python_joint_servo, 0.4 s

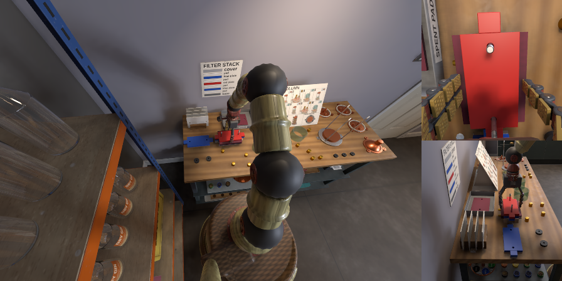R joints 17 24 34 87 0 35 86, 583 -165 71, -1 0 -100, -97 22 1, 95. Torso joints 265. Base. Camera 45 166 925, 52 -19 -83, -34 -94 0
arm.servo_j([0.291, 0.418, 0.587, 1.523, -0.005, 0.616, 1.508])
arm.gripper.move(0.095)
torso.move(0.265)
base.move(0.000, 0.000, 0.000)

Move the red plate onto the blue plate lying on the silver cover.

arm.gripper.move(0.076)
